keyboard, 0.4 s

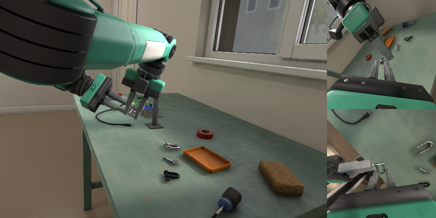R -79 184 608, -32 95 4, 94 32 -12, 23. L -107 177 643, 93 36 -11, -35 70 -62, 16. Camera 301, 2 26 96, 100 -8 0

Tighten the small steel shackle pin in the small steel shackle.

R> x23 L> a1 k41 q16 j5 x16
